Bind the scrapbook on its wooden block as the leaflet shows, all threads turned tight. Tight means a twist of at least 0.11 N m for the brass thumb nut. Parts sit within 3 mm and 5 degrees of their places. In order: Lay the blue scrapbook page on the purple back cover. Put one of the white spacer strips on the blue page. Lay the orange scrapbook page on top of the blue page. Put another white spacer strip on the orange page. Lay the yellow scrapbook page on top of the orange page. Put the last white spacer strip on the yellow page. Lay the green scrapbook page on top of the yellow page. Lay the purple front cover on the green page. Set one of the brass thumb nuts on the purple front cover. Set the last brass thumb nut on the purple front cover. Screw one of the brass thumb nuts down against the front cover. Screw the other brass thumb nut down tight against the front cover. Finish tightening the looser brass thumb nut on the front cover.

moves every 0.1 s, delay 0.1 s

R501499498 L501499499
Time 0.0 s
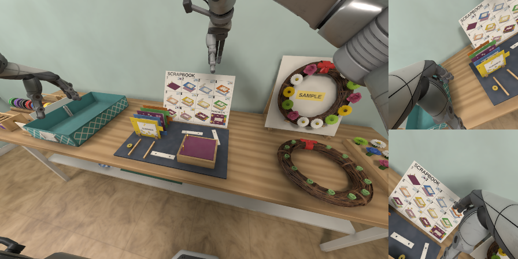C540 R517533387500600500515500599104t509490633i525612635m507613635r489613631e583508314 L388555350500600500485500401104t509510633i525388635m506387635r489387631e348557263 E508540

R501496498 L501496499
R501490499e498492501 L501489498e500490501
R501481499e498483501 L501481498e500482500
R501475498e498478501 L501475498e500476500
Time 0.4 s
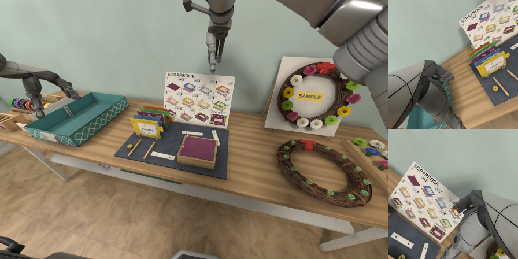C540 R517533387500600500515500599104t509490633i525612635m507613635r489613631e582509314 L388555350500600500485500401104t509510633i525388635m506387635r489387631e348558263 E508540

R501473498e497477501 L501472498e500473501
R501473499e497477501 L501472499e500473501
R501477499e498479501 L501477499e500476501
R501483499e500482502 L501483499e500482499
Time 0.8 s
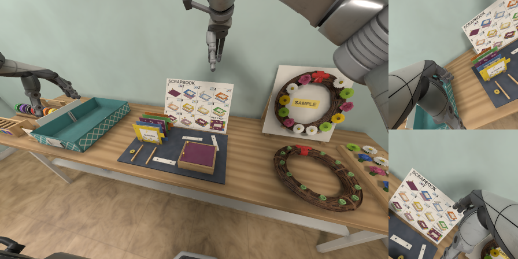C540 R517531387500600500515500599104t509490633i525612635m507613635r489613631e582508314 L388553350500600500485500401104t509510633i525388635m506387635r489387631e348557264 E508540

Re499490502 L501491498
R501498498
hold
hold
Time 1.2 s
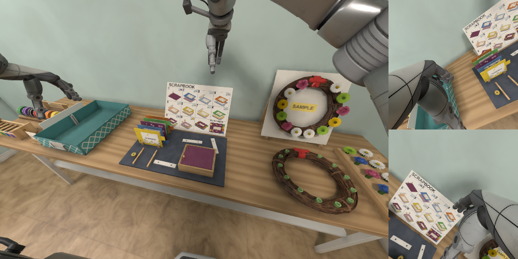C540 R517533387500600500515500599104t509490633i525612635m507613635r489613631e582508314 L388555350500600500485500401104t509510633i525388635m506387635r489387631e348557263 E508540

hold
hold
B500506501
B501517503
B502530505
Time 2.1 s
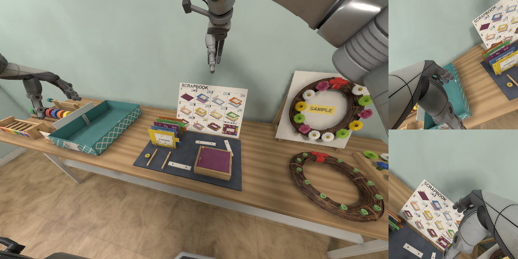C540 R517533387500600500515500599104t509490633i525612635m507613635r489613631e585508313 L388555350500600500485500401104t509510633i525388635m506387635r489387631e351557263 E508540

B503552508
B503546507
B502537506
B501526505
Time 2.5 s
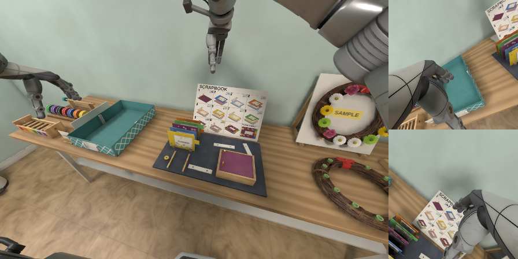C540 R518533387501600500515500599104t509490633i525612635m507613635r489613631e586508313 L388555350501600500485500401104t509510633i525388635m506387635r489387631e351557263 E508540

B501513503
R505498497
hold
hold
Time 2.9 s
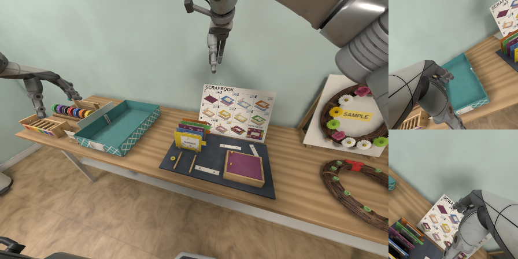C540 R518533387500600500515500599104t509490633i525612635m507613635r489613631e584508314 L389555350500600500485500401104t509510633i525388635m506387635r489387631e348556263 E508540

hold
hold
hold
hold
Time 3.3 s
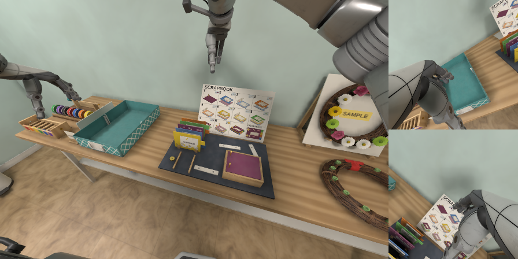C540 R517533387500600500515500599104t509490633i525612635m507613635r489613631e583508314 L388555350501600500485500401104t509510633i525388635m506387635r489387631e348557263 E508540

hold
R502499498 E496503
E481514
E461527
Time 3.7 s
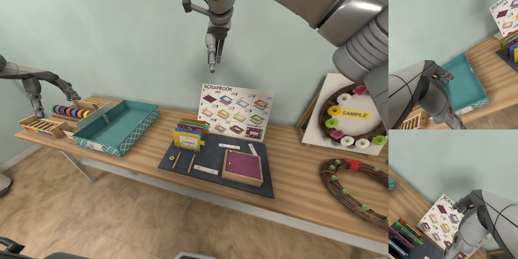C540 R516533387500600500514500599104t509490633i525612635m507613635r489613631e582508315 L387555349500600500486500401104t509510633i525388635m506387635r489387631e347557262 E508540

E452534
E462527
hold
L501499499
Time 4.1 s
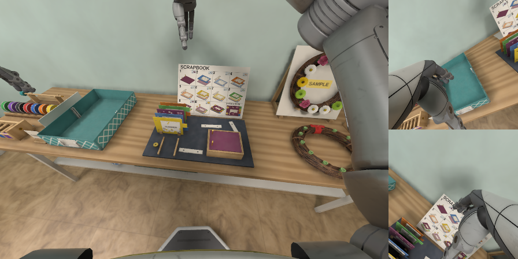C547 R489531389500600500497500600104t509490633i525612635m507613635r489613631e566505329 L368553329500600500503500400104t509510633i525388635m506387635r489387631e344554237 E498547

hold
hold
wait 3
Ri499500500m500495500r500499500
Ri496500500m499469495r499481501
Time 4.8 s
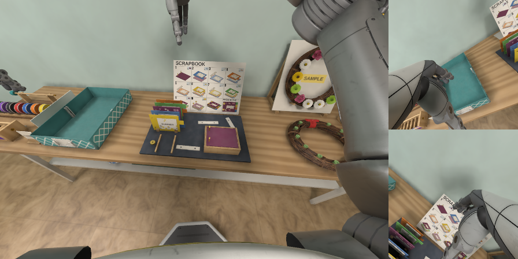C548 R486530389500600500496500600104t509490633i525612635m507613635r489613631e564505330 L367552327500600500505500400104t509510633i525388635m506387635r489387631e344554235 E497548

Ri494500500m499443473r499449488
Ri493500499m500445454r500434456
Rm501469453r501455445
Rm501490476r502483458
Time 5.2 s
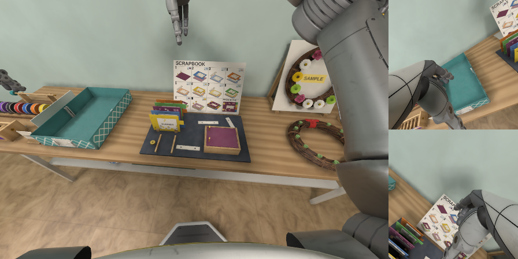C548 R486530389500600500496500600077t509490633i519610635m505557609r488560617e564505330 L367552327500600500505500400104t509510633i525388635m506387635r489387631e344554235 E497548

Rm501497492r501499481
Rm500499496r501500492
Rr500500496
Li499500500m500505500r500501500
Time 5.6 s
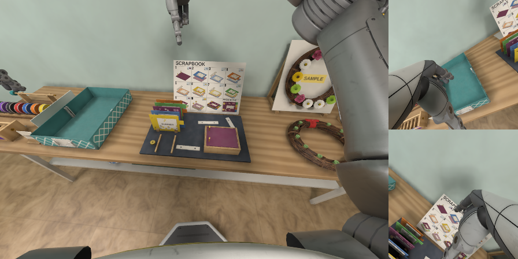C548 R486530389500600500496500600071t509490633i517608636m507546583r489544573e564505330 L367552327500600500505500400104t509510633i525388635m506387635r489387631e344554235 E497548

Li496500500m499530495r499519501
Li494500500m499557473r499551488
Li493500500m500555455r500566456
Lm501532453r501545445
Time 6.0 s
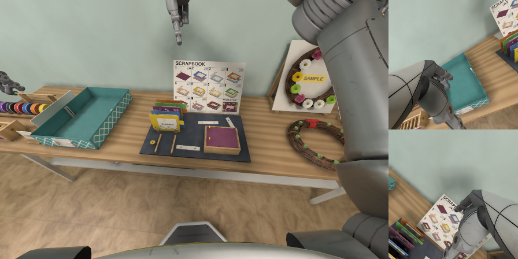C548 R486530389500600500496500600071t509490633i517608636m507547581r489543571e564505330 L367552327500600500505500400090t509510633i521388635m506421628r488411631e344554235 E497548

Lm501510472r502518458
hold
Lm500500497r501501493
Lr500499496
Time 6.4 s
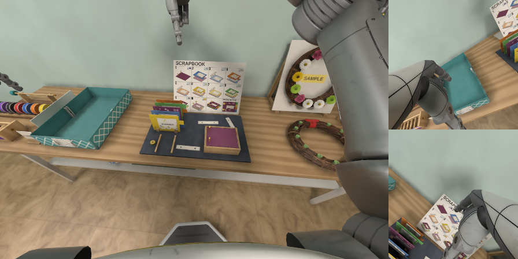C548 R486530389500600500496500600071t509490633i517608636m507547581r489543571e564505330 L367552327500600500505500400074t509510633i517388634m507453582r489457576e344554235 E497548

Lm500500499
hold
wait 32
L502499499
L504502501499503500500
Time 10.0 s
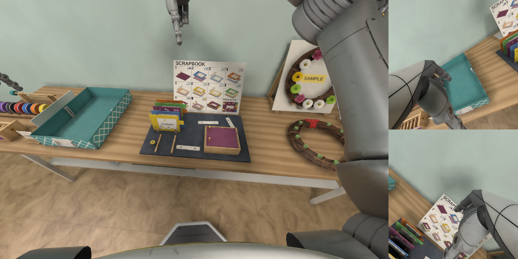C548 R486530389500600500496500600071t509490633i517608636m507547581r489543571e564505330 L367552327500600500505500400074t509510633i517388634m506453580r489457572e344554235 E497548

L508507505499507499500e500504507
L513512509498511499500e501507513
L519515514498515499500e501508518
L526518518498520498500e502508524
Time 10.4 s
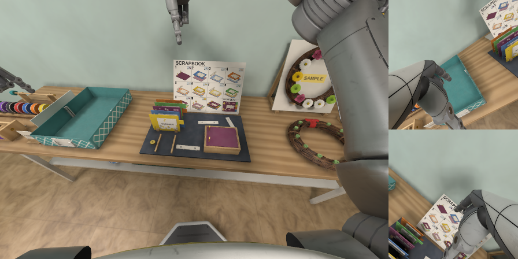C548 R486531389500600500496500600071t509490633i517608636m507547580r489543571e564506330 L370557331501600497492497400074t509510633i517388634m506453580r489457572e344557238 E497548

L532523520497524498500e503510529
L537522523498527498500
L543522524500530497500
L548521524501531497500e508506540
